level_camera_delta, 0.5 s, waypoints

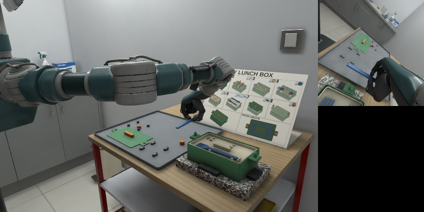R 111 308 780, 3 100 3, -67 0 75, 2, tips 18 34 106, 19 57 108, 7 44 65, -10 42 58, -22 41 52. Base. Camera 434, -1 30 95, 100 4 0

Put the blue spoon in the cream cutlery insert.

R544500453500568499498t501503499i500497498r500500500l500500500
